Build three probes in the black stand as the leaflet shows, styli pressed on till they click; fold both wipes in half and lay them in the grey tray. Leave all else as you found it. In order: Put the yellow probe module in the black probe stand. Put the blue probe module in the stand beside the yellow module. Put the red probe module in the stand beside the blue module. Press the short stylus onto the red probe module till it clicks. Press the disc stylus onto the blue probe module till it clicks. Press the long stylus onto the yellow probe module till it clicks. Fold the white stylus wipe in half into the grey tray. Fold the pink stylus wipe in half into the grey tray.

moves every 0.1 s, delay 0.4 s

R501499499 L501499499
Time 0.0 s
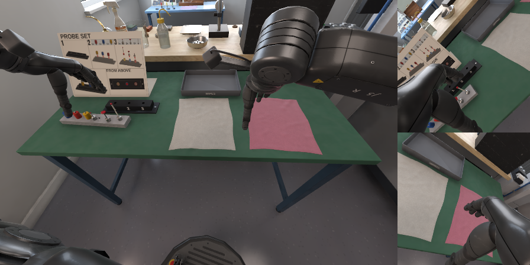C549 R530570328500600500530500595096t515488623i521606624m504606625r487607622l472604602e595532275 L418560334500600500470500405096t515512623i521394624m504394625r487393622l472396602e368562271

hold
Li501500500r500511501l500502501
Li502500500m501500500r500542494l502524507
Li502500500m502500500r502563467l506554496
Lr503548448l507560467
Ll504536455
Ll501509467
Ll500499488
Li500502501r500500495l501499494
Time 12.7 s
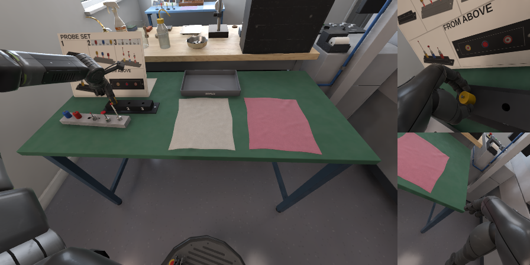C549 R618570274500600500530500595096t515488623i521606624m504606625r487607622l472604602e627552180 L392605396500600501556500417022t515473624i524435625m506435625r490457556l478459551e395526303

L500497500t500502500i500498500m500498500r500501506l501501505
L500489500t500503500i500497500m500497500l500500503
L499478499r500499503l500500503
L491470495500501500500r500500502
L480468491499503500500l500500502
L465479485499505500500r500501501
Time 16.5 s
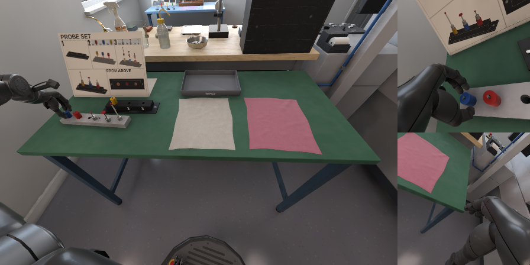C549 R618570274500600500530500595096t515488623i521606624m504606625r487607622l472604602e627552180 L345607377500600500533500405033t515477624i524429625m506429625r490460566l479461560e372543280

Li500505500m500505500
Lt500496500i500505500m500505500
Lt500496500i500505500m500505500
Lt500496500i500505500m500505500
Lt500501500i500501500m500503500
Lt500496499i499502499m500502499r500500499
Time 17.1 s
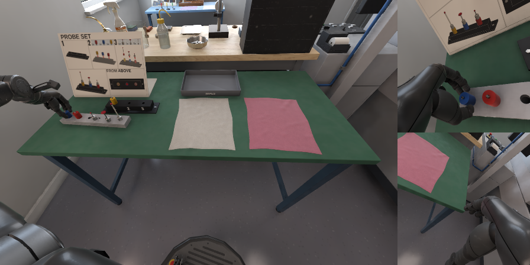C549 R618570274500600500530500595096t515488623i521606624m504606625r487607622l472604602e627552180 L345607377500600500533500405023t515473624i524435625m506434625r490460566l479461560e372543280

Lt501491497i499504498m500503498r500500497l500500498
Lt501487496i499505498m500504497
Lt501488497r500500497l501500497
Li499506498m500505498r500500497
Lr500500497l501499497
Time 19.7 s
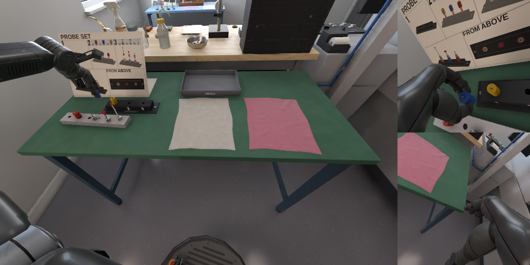C549 R618570274500600500530500595096t515488623i521606624m504606625r487607622l472604602e627552180 L389590390499600499549500413017t515470624i524438626m506438625r490457556l478458551e388522294

L510513502
L502507501
L499501500
L499499499501500500500
hold
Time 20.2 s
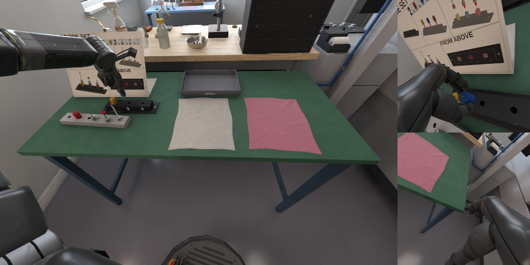C549 R618570274500600500530500595096t515488623i521606624m504606625r487607622l472604602e627552180 L410595395500600499556500417017t515470624i524438626m506438625r490457556l478458551e400520304

hold
hold
L500501500
L500503500
L500505499
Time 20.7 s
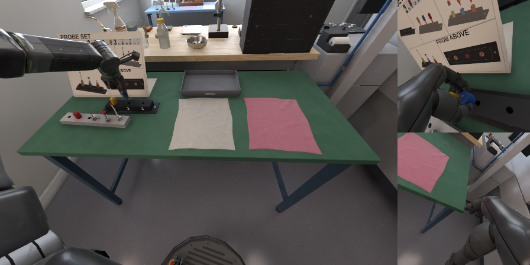C549 R618570274500600500530500595096t515488623i521606624m504606625r487607622l472604602e627552180 L410596395500600500556500417017t515470624i524438626m506438625r490457556l478458551e400520304

L499505499
L499505499
L499505499
L500505499
L500505499
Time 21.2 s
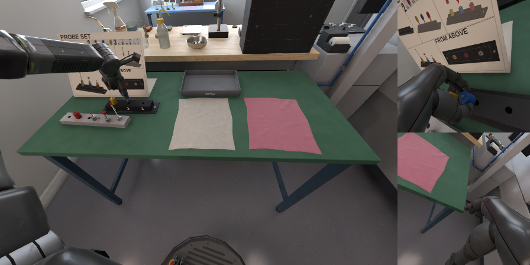C549 R618570274500600500530500595096t515488623i521606624m504606625r487607622l472604602e627552180 L410598395500600500556500417017t515470624i524438626m506438625r490457556l478458551e400520304

L500505500
L500504500
L500504500
L500504499
L499505499
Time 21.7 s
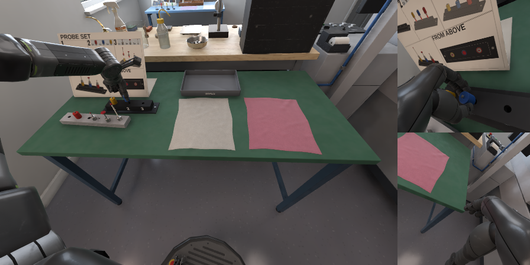C549 R618570274500600500530500595096t515488623i521606624m504606625r487607622l472604602e627552180 L410601395500600500556500417017t515470624i524438626m506438625r490457556l478458551e401521305

L499506499
L499506500
L500504500
L500499499
hold
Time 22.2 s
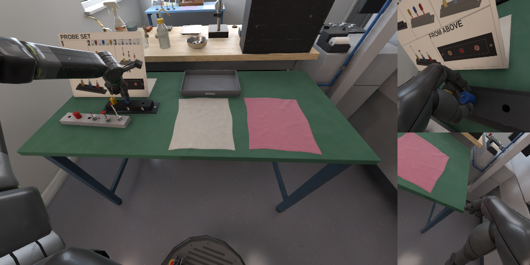C549 R618570274500600500530500595096t515488623i521606624m504606625r487607622l472604602e627552180 L410604395500600500556500417017t515470624i524438626m506438625r490457556l478458551e401523306

hold
hold
hold
hold
Lt501490497m500504499
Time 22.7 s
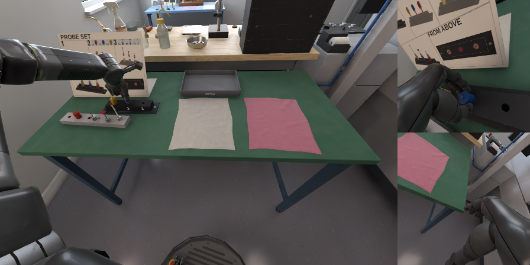C549 R618570274500600500530500595096t515488623i521606624m504606625r487607622l472604602e627552180 L410605395500600500556500417017t515470624i524438626m506438625r490457556l478458551e401523306

L500499500t501496499i500502499m500502499
Lt500501500i500499500m500500499
Lt500501500i500499500m500499500
Lt500501500i500498500m500498500
Lt500502500i500498500m500498500
Lt500504500i500496500m500496500
Lt500503500
Lt500501500i500497500m500497500r500501502l500500503
Lr500502506l500501504
Li499498500m500499500r500502504l501502506
L500491499t500502500i499497500m500497500r500502506l500501503
L499480499r500501505l500500502
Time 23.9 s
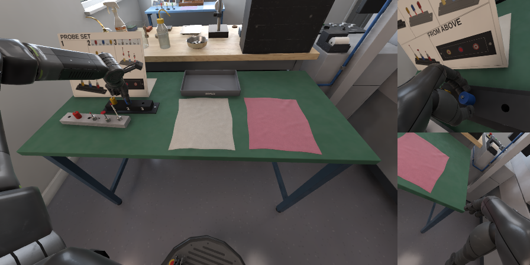C549 R618570274500600500530500595096t515488623i521606624m504606625r487607622l472604602e627552180 L410605395500600500556500417027t515475624i524433626m506433625r490457556l478458551e401523306

L491471496500501500500l500500502
L479468491500503500500
L464476486500505500500r500500501
L452488482500506500500
L446498479499507500500l501501501
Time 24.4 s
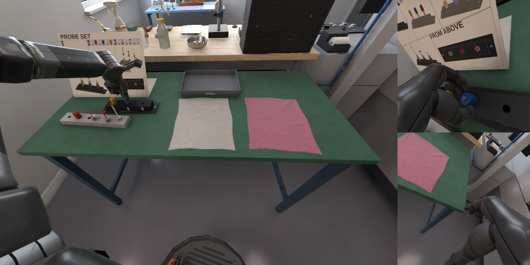C549 R618570274500600500530500595096t515488623i521606624m504606625r487607622l472604602e627552180 L410602395500600500556500417032t515476624i523430626m506430625r490460564l478460557e401522305

L446500479499508500500
L446500479500508500500
L446500479500507500500
L448499480500507500500
L451499481500507500500
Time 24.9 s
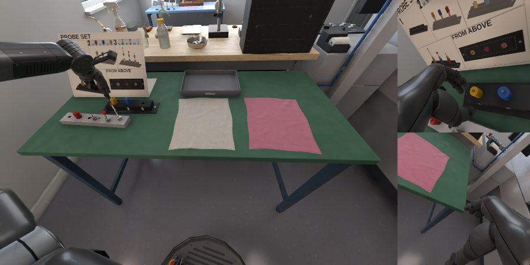C549 R618570274500600500530500595096t515488623i521606624m504606625r487607622l472604602e627552180 L389592387500600500548500412033t515477624i523429626m506429625r490460566l479461559e382525289

L461503485500506500500
L474507489499504500500
L488506495
hold
L500499500500500501500
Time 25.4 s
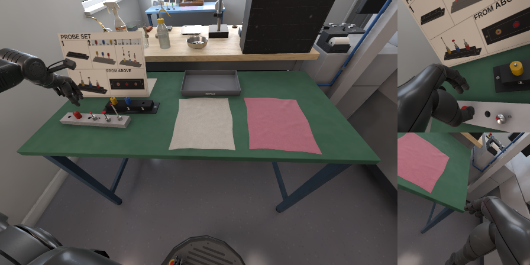C549 R618570274500600500530500595096t515488623i521606624m504606625r487607622l472604602e627552180 L363592378501600500536500407033t515477624i523429626m506429625r490460566l479461559e370540275

hold
hold
L501499500
hold
L501505500
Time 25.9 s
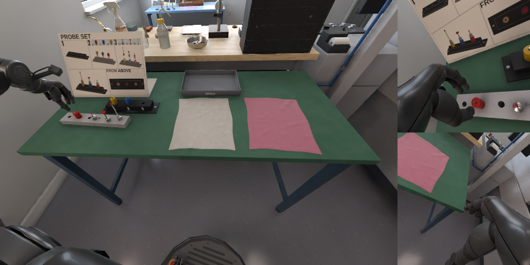C549 R618570274500600500530500595096t515488623i521606624m504606625r487607622l472604602e627552180 L357595376500600500533500406033t515477624i523429626m506429625r490460566l479461559e369543274

L501514500
L501522500
L501524500
L501521500501500500500
L501516500
L501509500
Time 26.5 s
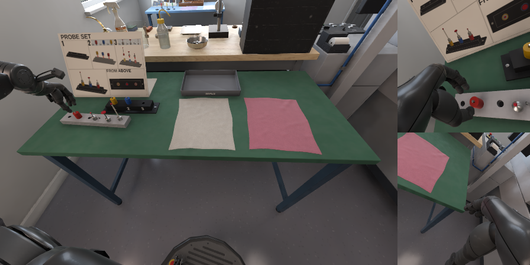C549 R618570274500600500530500595096t515488623i521606624m504606625r487607622l472604602e627552180 L358598376500600500533500406033t515477624i523429626m506429625r490460566l479461559e369543275

L501503500
hold
Lt500499500i500502500
Lt500495500i500506500m500504500
hold
